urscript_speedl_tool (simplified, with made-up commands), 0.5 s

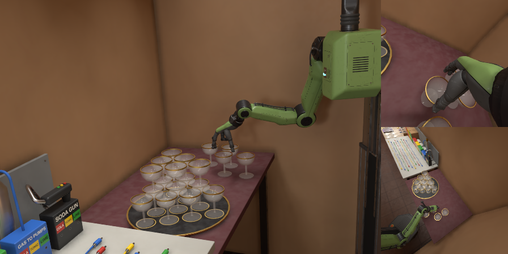R 108 637 1825, -5 100 -7, -76 0 65, 93, tips 15 -7 124, 24 102 126, 6 101 126, -10 40 66. Base. Camera 774, -2 28 96, 100 8 0

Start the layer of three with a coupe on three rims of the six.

speedl(in_tool([-0.003, 0.001, 0.051, 0.01, 0.01, -0.07]), a=5)
rq_move(65)
set_thumb([0.000, 0.024, -0.001])
set_index([0.000, -0.024, 0.000])
set_middle([0.000, -0.023, 0.000])
set_ring([0.000, 0.000, 0.000])
set_base([0.000, 0.000, 0.000])
